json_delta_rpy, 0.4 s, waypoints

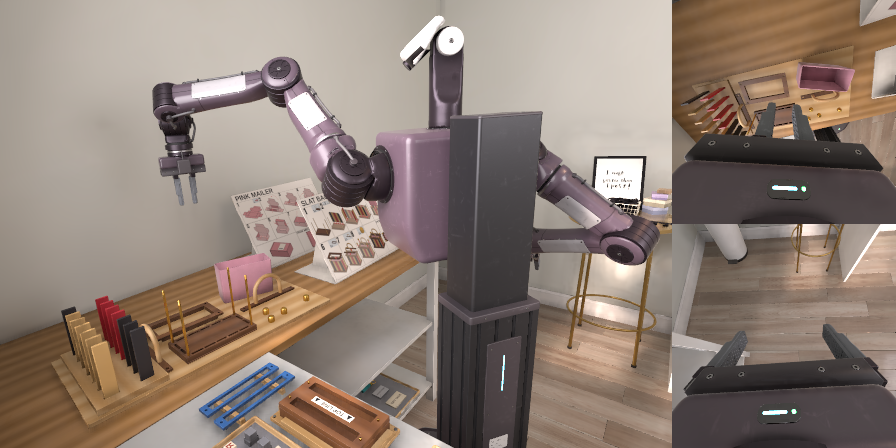R 322 -478 -6, 40 -55 -73, -81 -59 0, 110. L 419 572 331, 0 0 -100, 18 -98 0, 24. Base. Camera -721 499 542, 92 -28 -27, -31 -95 -6

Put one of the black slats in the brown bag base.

{"right": {"position": {"x": 0.0, "y": 0.0, "z": -0.1}}, "left": {"position": {"x": -98.8, "y": 45.9, "z": 3.4}, "rotation": {"roll": -0.1, "pitch": 0.1, "yaw": 26.1}}, "base": {"forward": 0.1, "left": 0.0, "turn_left": 0.0}}
